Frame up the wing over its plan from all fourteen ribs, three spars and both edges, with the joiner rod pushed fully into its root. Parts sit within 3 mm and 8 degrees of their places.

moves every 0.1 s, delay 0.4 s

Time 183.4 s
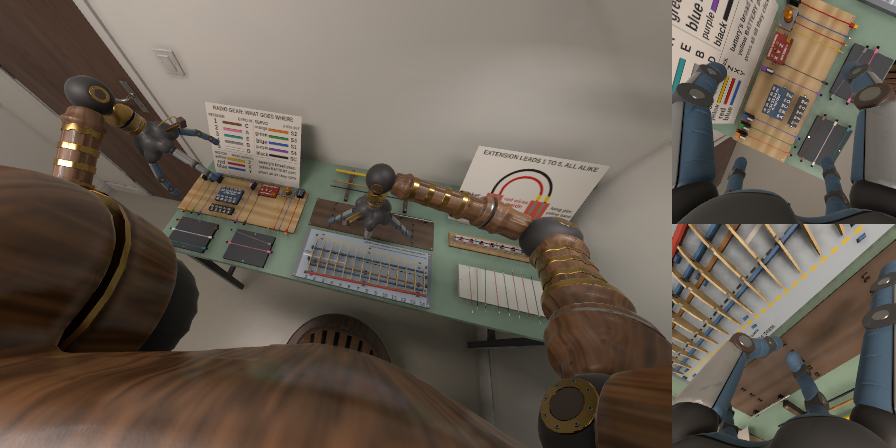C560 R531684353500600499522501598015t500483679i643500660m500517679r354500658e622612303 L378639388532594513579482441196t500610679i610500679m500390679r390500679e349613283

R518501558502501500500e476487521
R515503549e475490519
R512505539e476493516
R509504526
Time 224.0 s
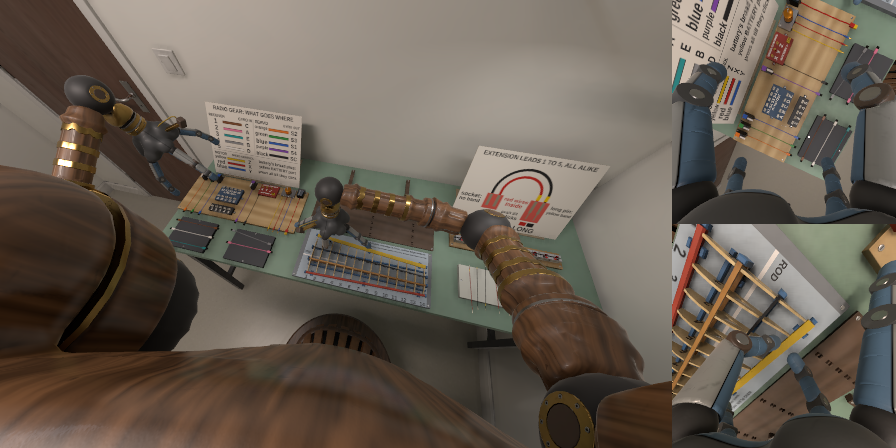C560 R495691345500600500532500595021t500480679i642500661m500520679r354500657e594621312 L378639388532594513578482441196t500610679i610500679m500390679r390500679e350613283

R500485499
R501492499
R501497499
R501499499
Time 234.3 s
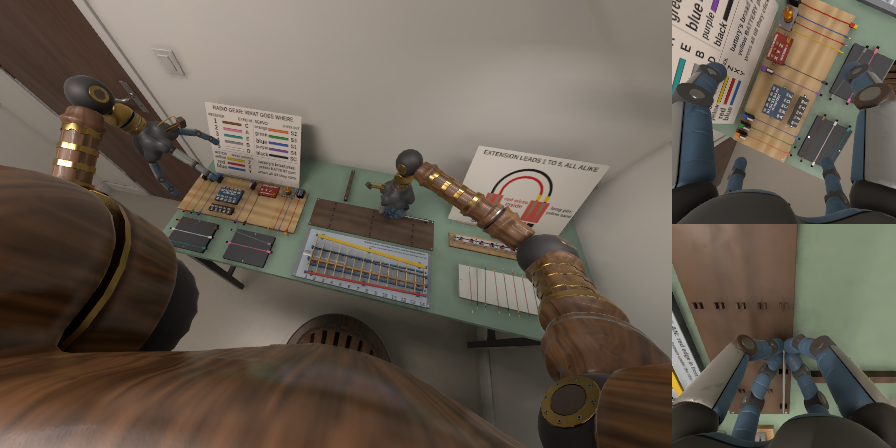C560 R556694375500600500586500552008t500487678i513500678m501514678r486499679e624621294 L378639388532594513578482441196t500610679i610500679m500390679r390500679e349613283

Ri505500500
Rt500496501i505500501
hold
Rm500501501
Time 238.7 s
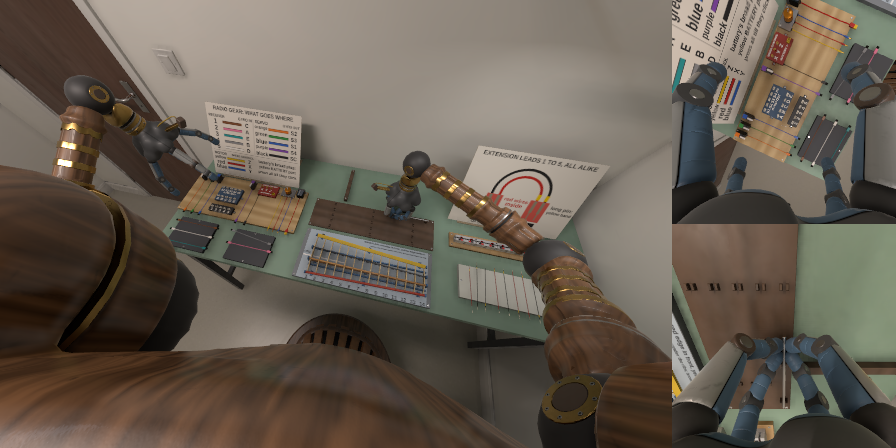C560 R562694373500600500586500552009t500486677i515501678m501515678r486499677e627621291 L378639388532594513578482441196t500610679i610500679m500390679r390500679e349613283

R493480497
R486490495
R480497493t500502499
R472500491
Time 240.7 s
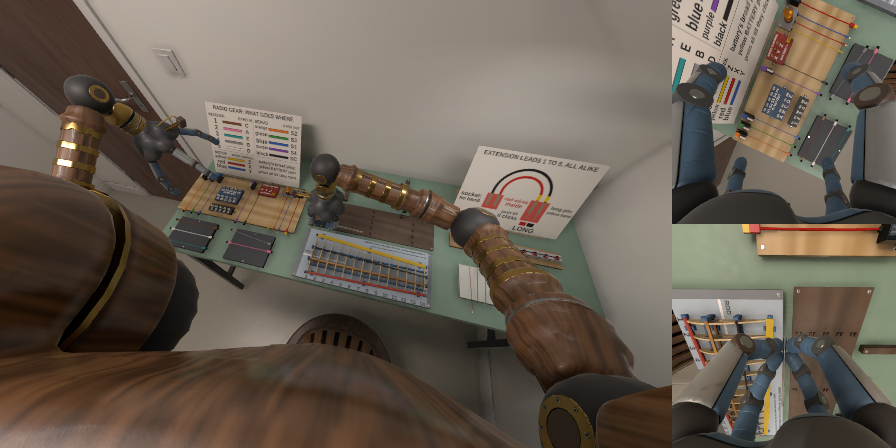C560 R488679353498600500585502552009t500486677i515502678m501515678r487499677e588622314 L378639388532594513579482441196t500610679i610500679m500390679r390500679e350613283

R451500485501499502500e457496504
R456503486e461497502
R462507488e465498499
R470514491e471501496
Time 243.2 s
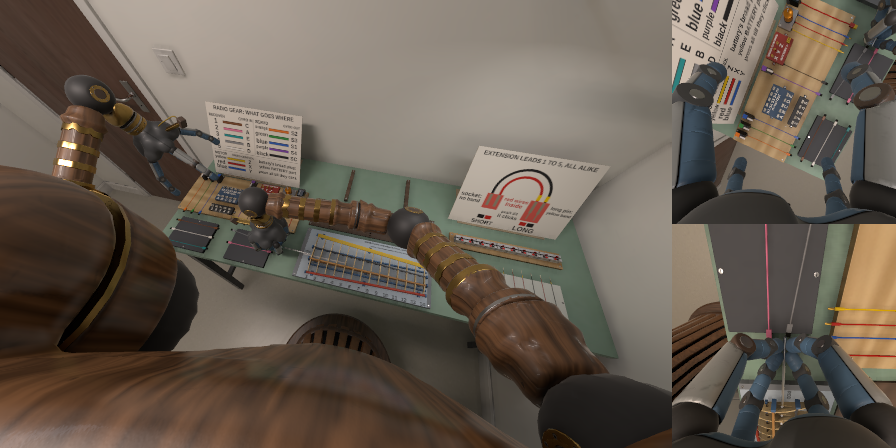C560 R442690336497600501584502554009t500486677i515502678m501515678r487499677e548623316 L379639388532594513578482441196t500610679i610500679m500390679r390500679e350613283

R503500499
R502500498
R502499498
R502499498
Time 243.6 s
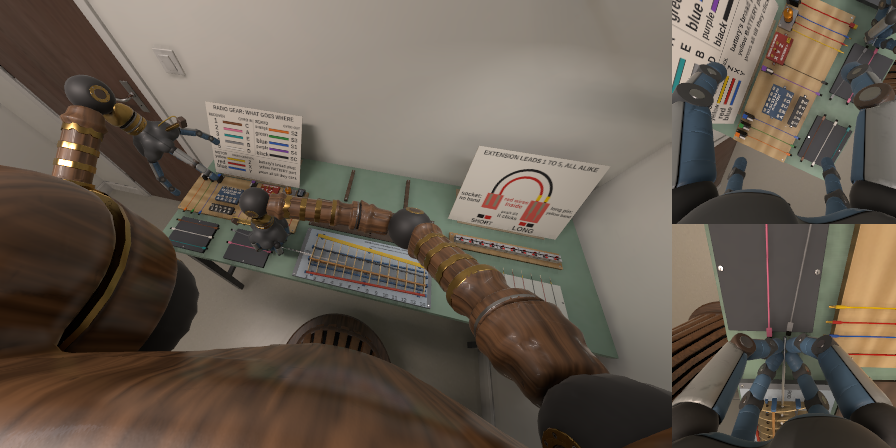C560 R443690336497600501584502554009t500486677i515502678m501515678r487499677e548624316 L379639388532594513579482441196t500610679i610500679m500390679r390500679e350613283

hold
hold
R501499499
hold
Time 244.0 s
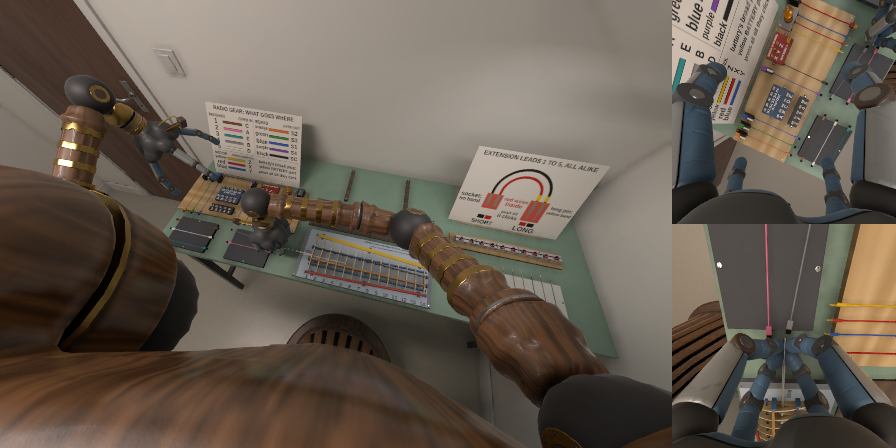C560 R444691336497600501584502554009t500486677i515502678m501515678r487499677e549624316 L379639388532594513578482441196t500610679i610500679m500390679r390500679e350613283

hold
R503499498
R505500498
R506500498e502498502
R506500497500500499500
R506500498
R507501498499500499500
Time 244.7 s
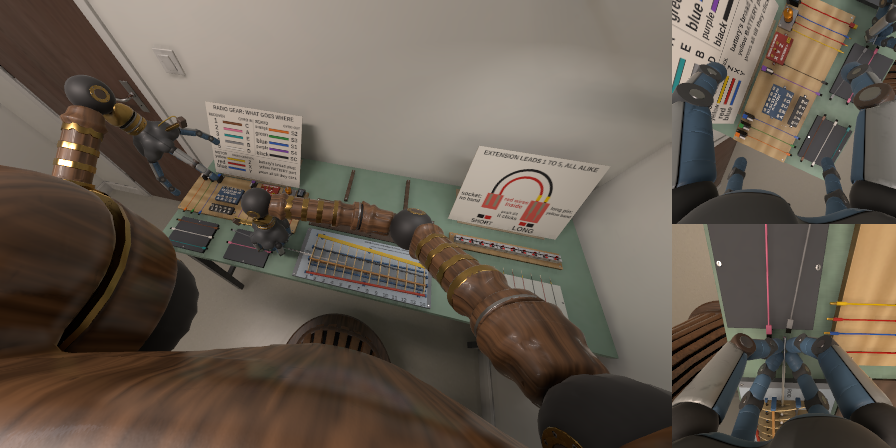C560 R444691336497600501584502554009t500486677i515502678m501515678r487499677e550624316 L379639388532594513578482441196t500610679i610500679m500390679r390500679e350613283

R507502498499500498500
R507503497499500497500
R506503497500500497500
R506501498500500498500
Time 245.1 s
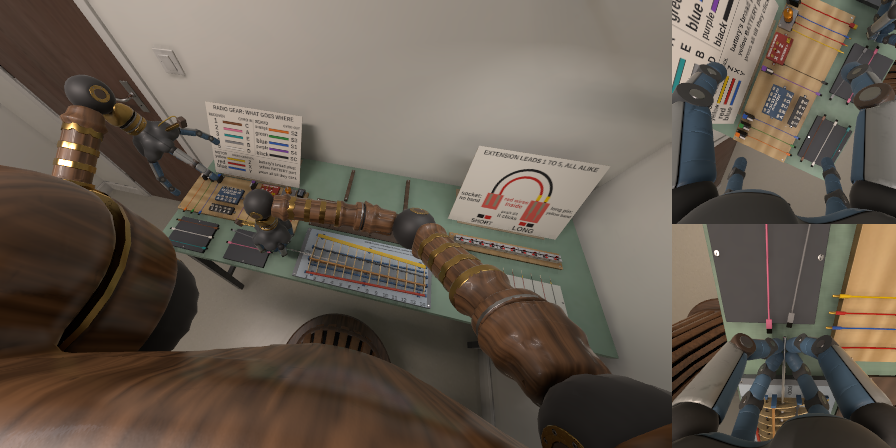C560 R447691335497600501584502554009t500486677i515502678m501515678r487499677e551624316 L379639388532594513578482441196t500610679i610500679m500390679r390500679e350613283

R505500498
R504500498
R504500498
R503499498
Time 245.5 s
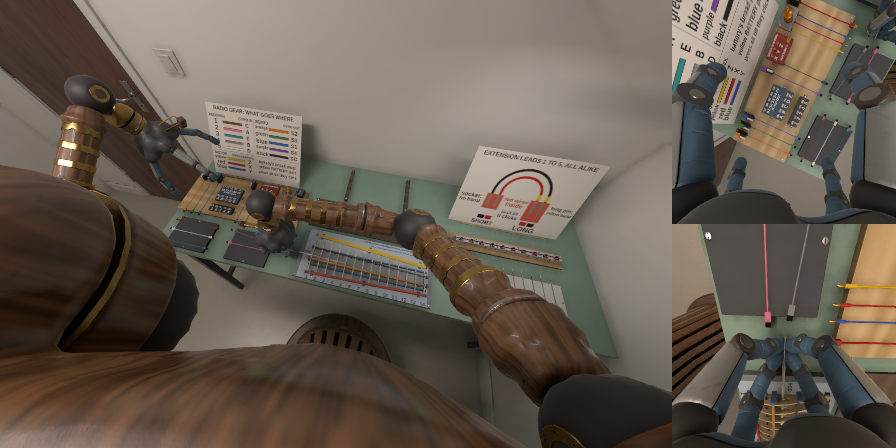C560 R449693334501600500584499554009t500486677i515502678m501515678r487499677e552625316 L379639388532594513579482441196t500610679i610500679m500390679r390500679e350613283

R502499498
hold
hold
R503499498
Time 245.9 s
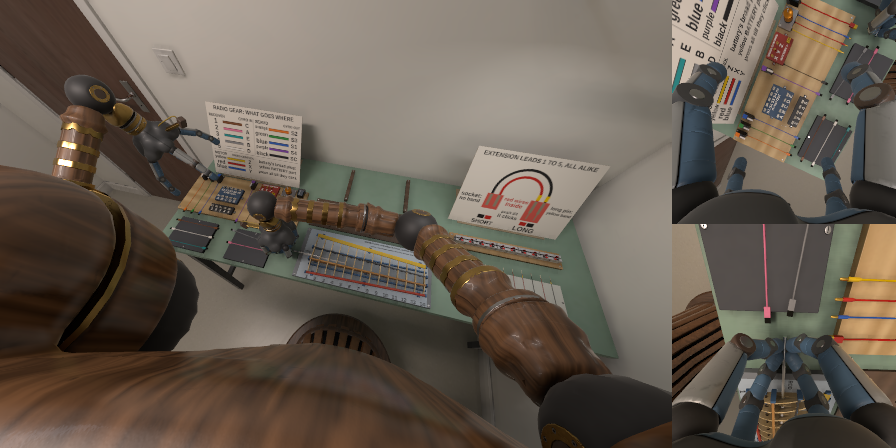C560 R451693334502600499584499554009t500486677i515502678m501515678r487499677e553625315 L379639388532594513578482441196t500610679i610500679m500390679r390500679e350613283

R506499498
R509499497
R510499497500500499500
R510499496e505499501
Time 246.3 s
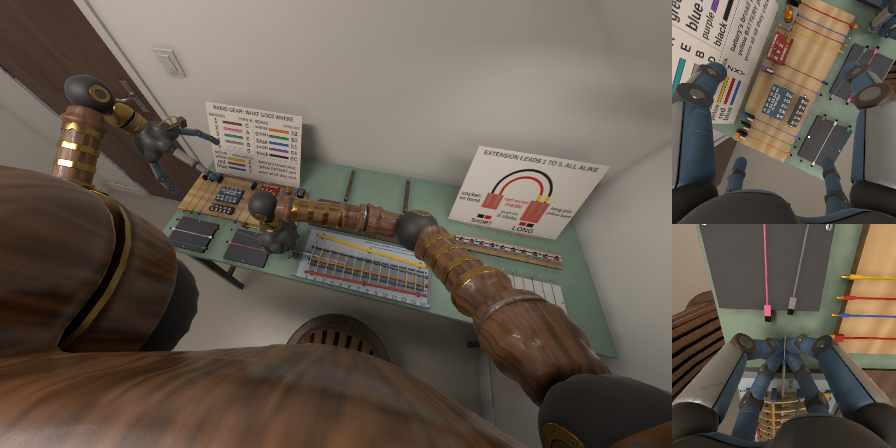C560 R452693334502600499584499554009t500486677i515502678m501515678r487499677e553625315 L379639388532594513578482441196t500610679i610500679m500390679r390500679e350613283

R510499496e506499501
R508500497e505500500
R506500497
R505499498
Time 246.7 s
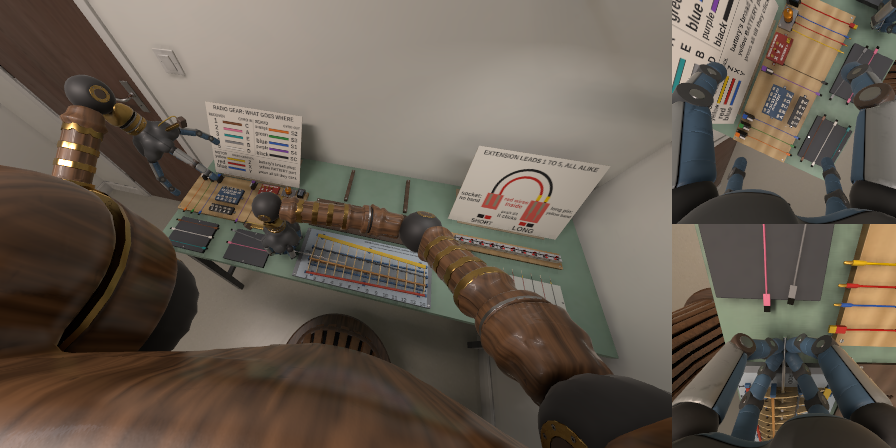C560 R455693333502600500584498554009t500486677i515502678m501515678r487499677e556626315 L379639388532594513578482441196t500610679i610500679m500390679r390500679e350613283

R504499499
R504499498
R504499498
hold
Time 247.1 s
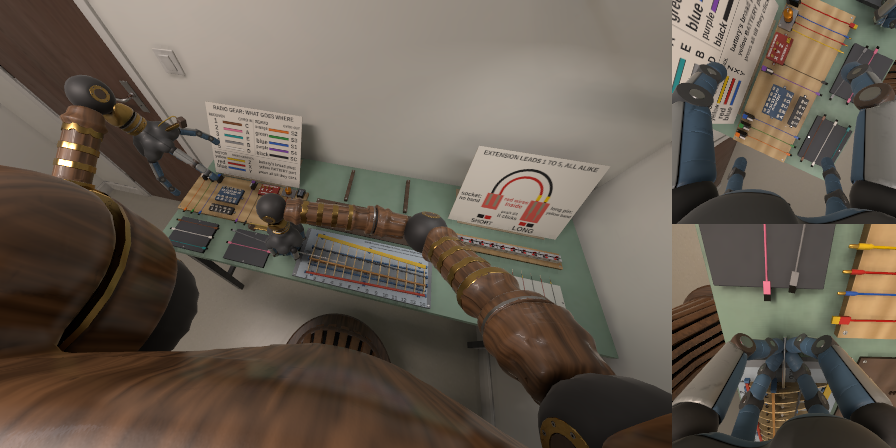C560 R458693332502600500584498554009t500486677i515502678m501515678r487499677e559627315 L378639388532594513578482441196t500610679i610500679m500390679r390500679e350613283

hold
hold
Rt500501499i499500499m499499499r501501499
Rt500501500i499500500m500499500r501500500
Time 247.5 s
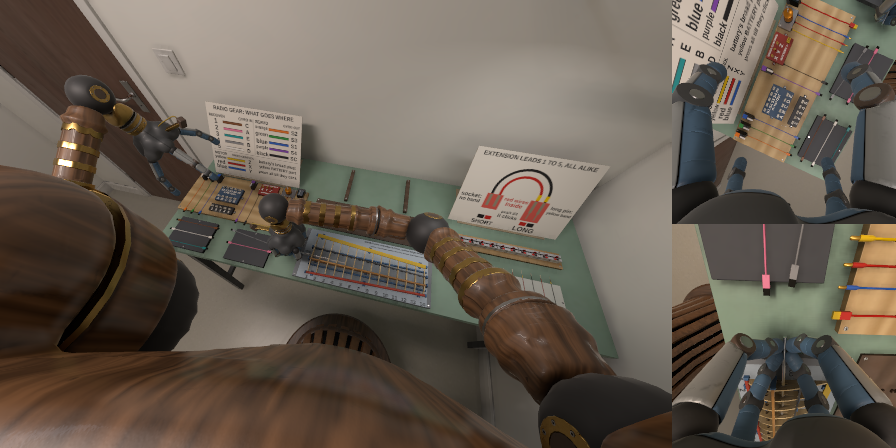C560 R460693332502600499584498554009t500486677i515502678m501515678r487499677e561627314 L378639388532594513578481441196t500610679i610500679m500390679r390500679e350613283

Rt500499500i501500500m500501500r499500500
Rt500498500i502500500m500502500r498500500
Rt500497500i503500500m500503500r497500500
hold
Rt500498500i503499500r498500500
Rt500498501m499502500r497501501
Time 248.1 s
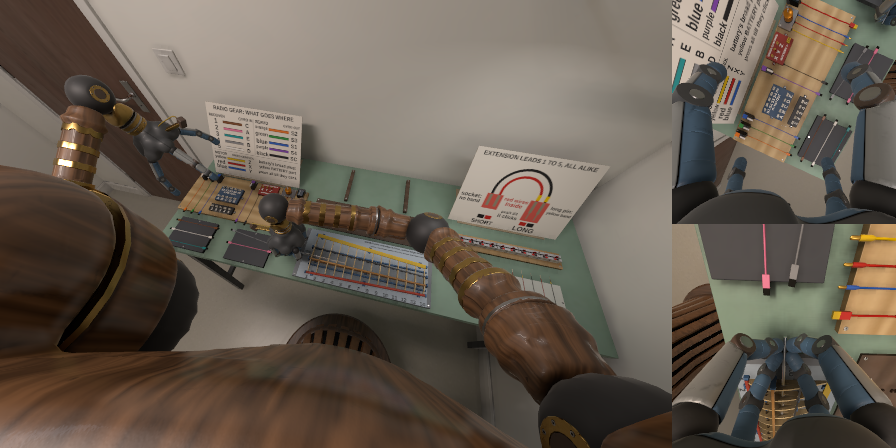C560 R460693332503600499584498554011t500486678i516502679m501516678r486499677e561627314 L378639388532594513579482441196t500610679i610500679m500390679r390500679e350613283

Rt500498501i502498500r497501501
Rt500498501
R498499499m500501501
R492499501500501501500r499500501
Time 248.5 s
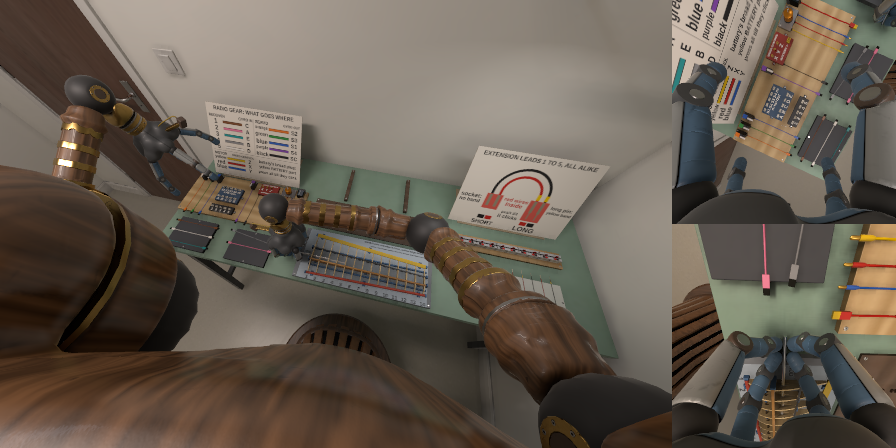C560 R460693332503600499584498554016t500483677i519502678m501518678r483499677e561627314 L378639388532594513578482441196t500610679i610500679m500390679r390500679e350613283

R486499503t500499500
R481499504501502501500
R480499504501502502500e482494504
R484499503
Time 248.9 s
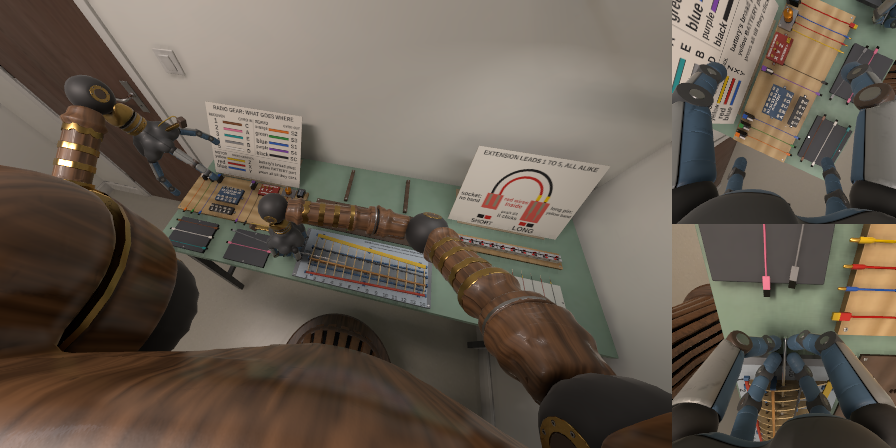C560 R458693332502600499584498554020t500481679i520500679m500520679r481500678e560627314 L378639388532594513579482441196t500610679i610500679m500390679r390500679e350613283

R491498502501501501500
hold
hold
hold
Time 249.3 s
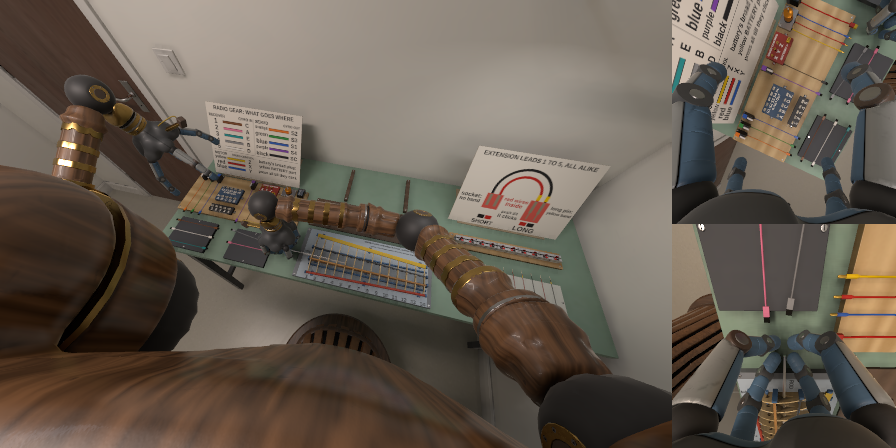C560 R451693334501600499585500552021t500480678i520500679m500520679r480500679e554625315 L378639388532594513579482441196t500610679i610500679m500390679r390500679e350613283

hold
R500500499t500504501i496500501m500494500r505500500
hold
R501500499t500505500i495500500r506500500
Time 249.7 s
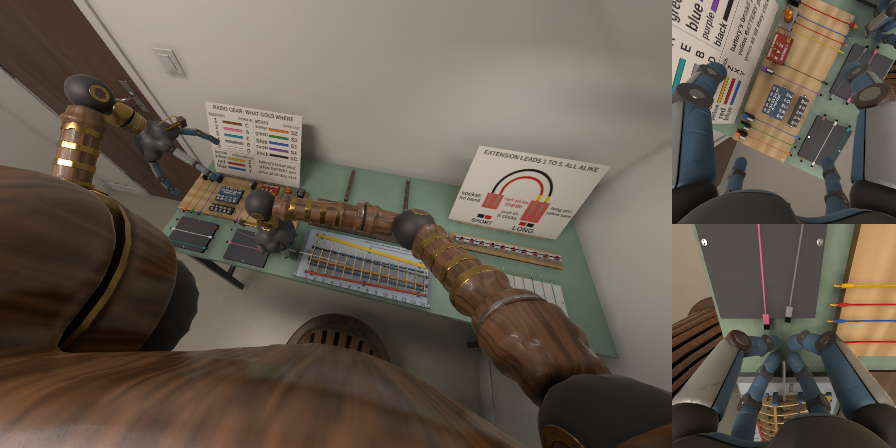C560 R449692335500600500586500551021t500480678i520500679m500520679r480500679e551625316 L379639388532594513579482441196t500610679i610500679m500390679r390500679e350613283

Rt500503499i496500498m500496498r504500498
Rt500506497i491500496m500492496r508500496
Rt500501500i498500500m500499500r501500500
hold
hold
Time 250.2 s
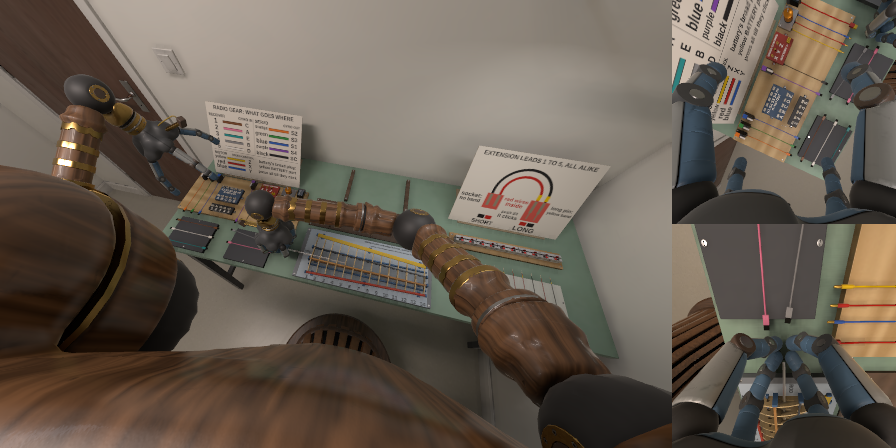C560 R449693335500600500586500551012t500484679i517500680m500515679r484500679e552625316 L379639388532594513578481441196t500610679i610500679m500390679r390500679e350613283

R503499499
R506500498
R510500496
R513499495
R514499496
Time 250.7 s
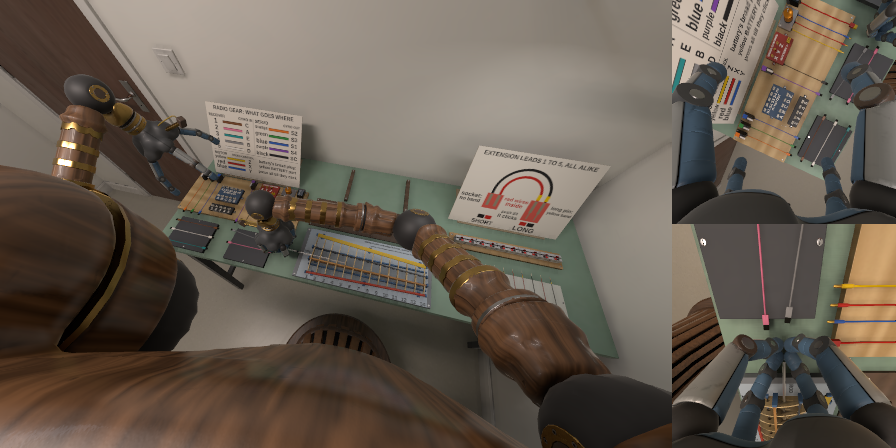C560 R449693335500600500586500551008t500486679i514500679m500513679r487500679e552625316 L379639388532594513578482441196t500610679i610500679m500390679r390500679e350613283

R514499496
R514498496
R514498496e511500500
R515498496e511499500
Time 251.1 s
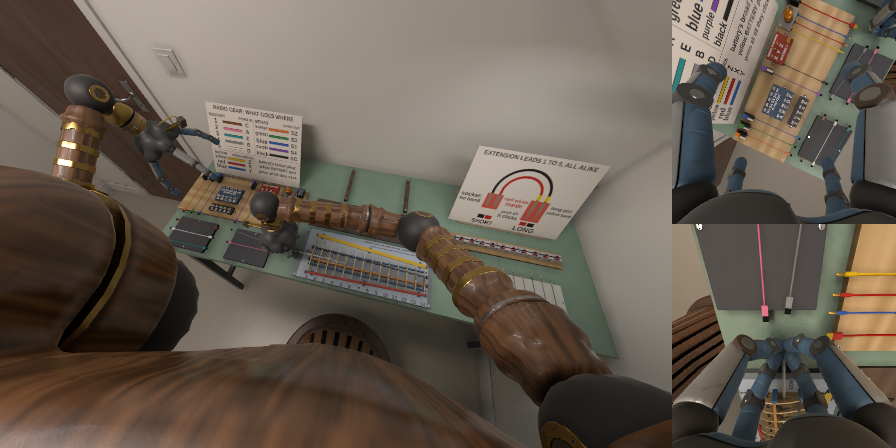C560 R453693334500600500586500551008t500486679i514500679m500514679r486500679e555626315 L379639388532594513578481441196t500610679i610500679m500390679r390500679e350613283

R514498496e510501499
R512499497e507501499
R509500497
R506500497
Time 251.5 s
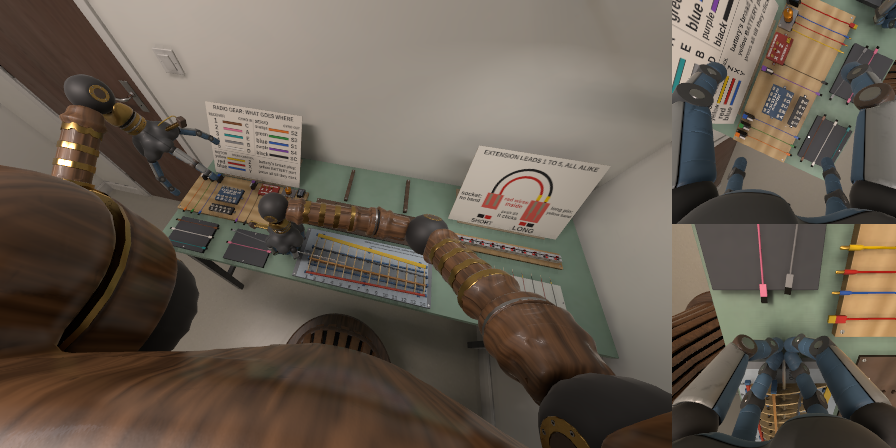C560 R458692333500600500586500551008t500486679i514500679m500514679r486500679e561628314 L378639388532594513578481441196t500610679i610500679m500390679r390500679e350613283

R504499497
R503499498
R503499499
hold
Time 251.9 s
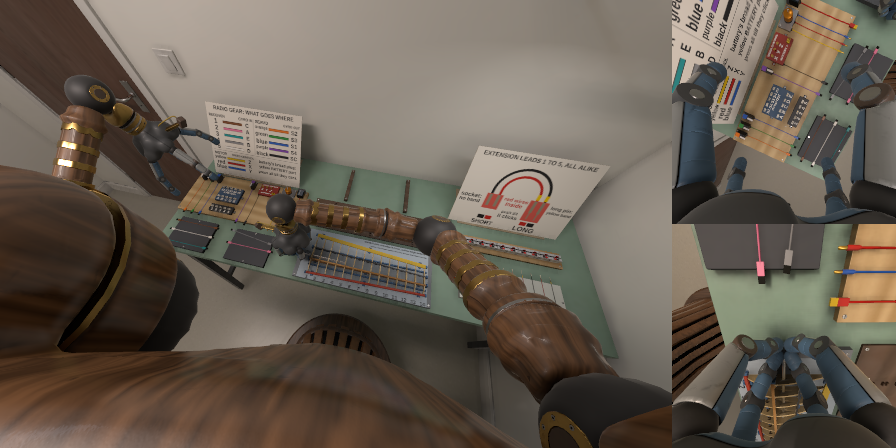C560 R463692332500600500586500551008t500486679i514500679m500514679r487500679e566629313 L378639388532594513578482441196t500610679i610500679m500390679r390500679e350613283

hold
hold
hold
R498498499t500495500i505500500m500506500r494500500
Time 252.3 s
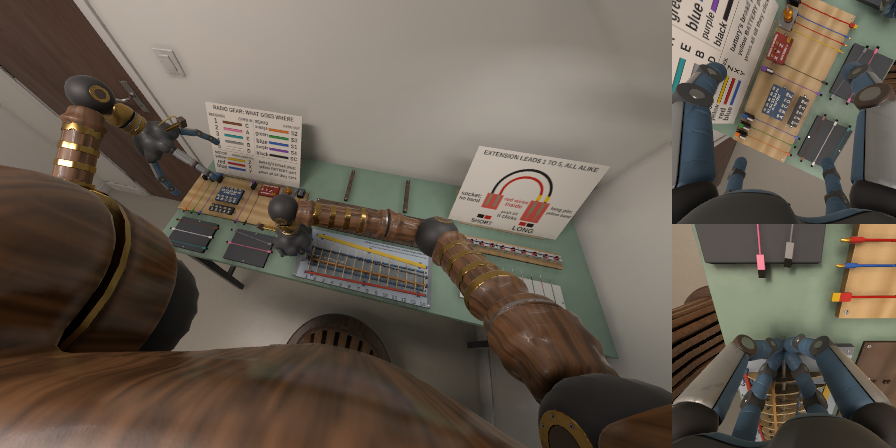C560 R465692331500600500586500551008t500486679i514500679m500513679r487500679e567629312 L378639388532594513578481441196t500610679i610500679m500390679r390500679e350613283

R496496500t500489500i511500500m500511500r488500500
R494490501t500485500i516500500m500516500r484500500
R494483500t500483500i519500500m500519500r481500500
R496475500t500482500i519500500m500520500r481500500e493489509
R500468499t500482500i520500500m500520500r480500500e497486510
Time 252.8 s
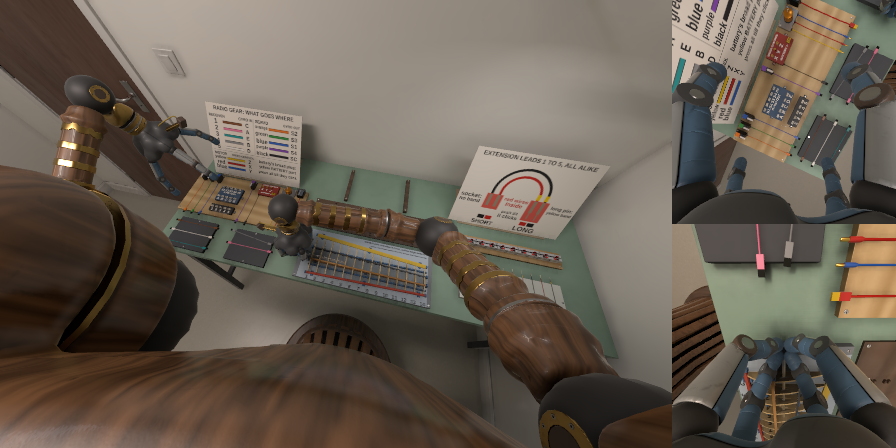C560 R464692331500600500586500551010t500485679i514500679m500514679r486500679e567629313 L378639388532594513578482441196t500610679i610500679m500390679r390500679e350613283

R507462497t500482500i519500500m500519500r481500500e501486510
R513459496t500486500i516500500m500515500r484500500e506488509
R521460495e515480513
R526462493e524464520
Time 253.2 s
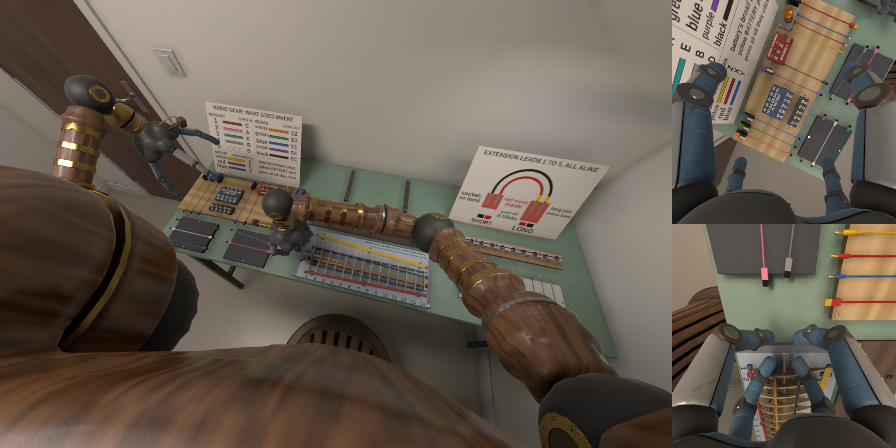C560 R462685332500600500586500551049t500465679i533500679m500533678r467500678e564626315 L378639388532594513579482441196t500610679i610500679m500390679r390500679e350613283

R527466493e526456522
R524471494e523457519
R519478495e516470512
R513484496
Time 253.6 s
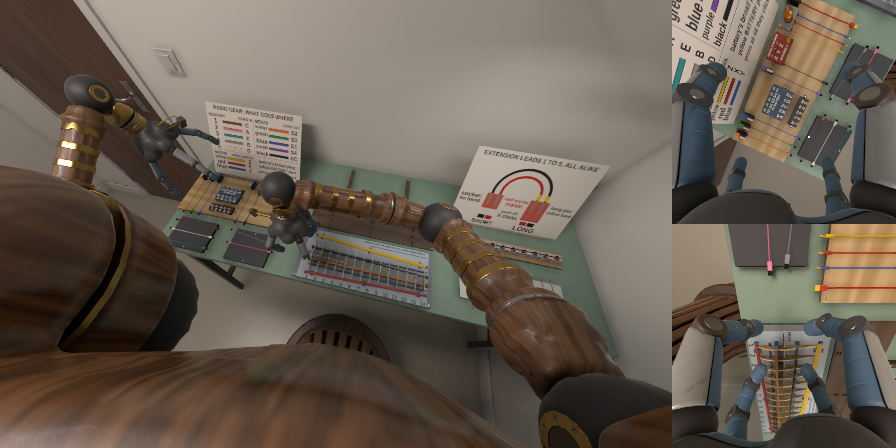C560 R467668330500600501586500551087t500446679i553500679m500553679r447500679e569620319 L379639388532594513578481441196t500610679i610500679m500390679r390500679e350613283

R508491497
R504494498
R502497498
hold
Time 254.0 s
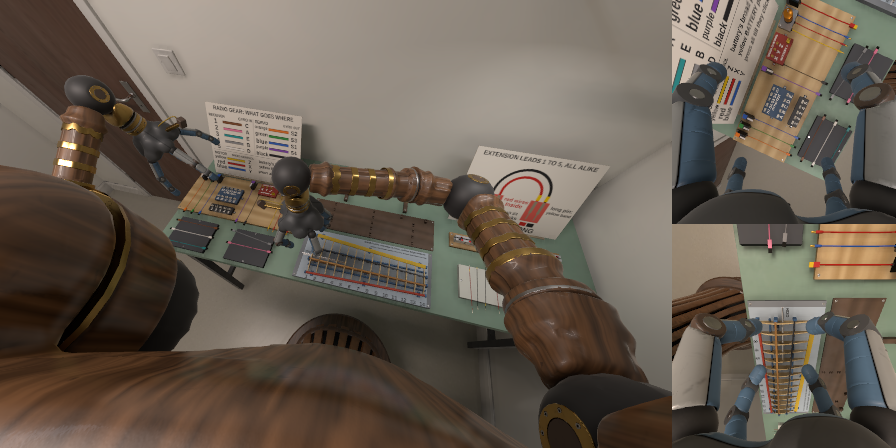C560 R476655328500600501586500552089t500445679i555500679m500554679r445500679e579604327 L378639388532594513578482441196t500610679i610500679m500390679r390500679e350613283

hold
hold
hold
hold
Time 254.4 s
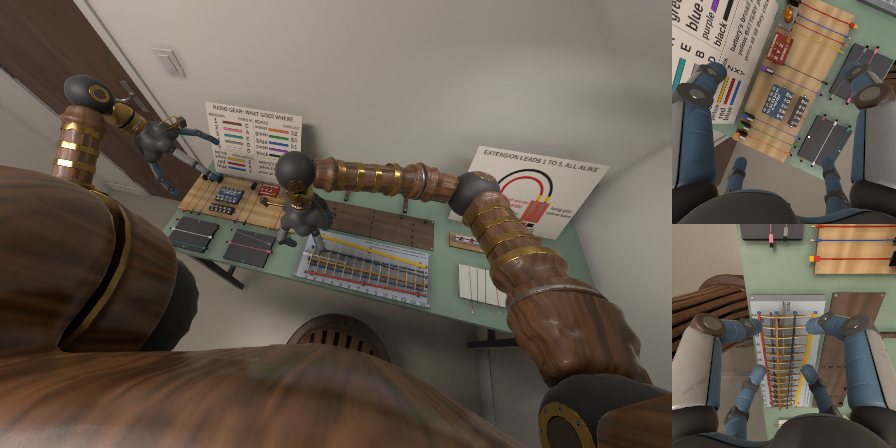C560 R479653328500600500586500551089t500445679i555500679m500554679r445500679e581602327 L378639388532594513579482441196t500610679i610500679m500390679r390500679e350613283

hold
hold
hold
hold
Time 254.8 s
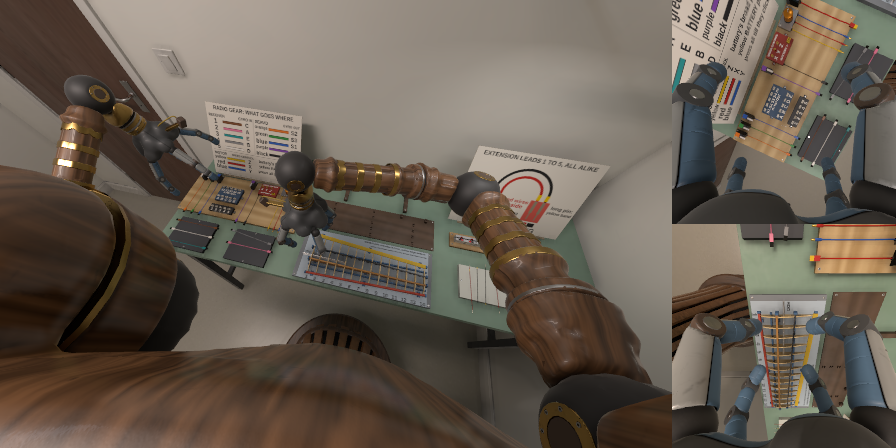C560 R479653328500600500586500551089t500445679i555500679m500554679r445500679e581602327 L378639388532594513579482441196t500610679i610500679m500390679r390500679e350613283

hold
hold
hold
hold
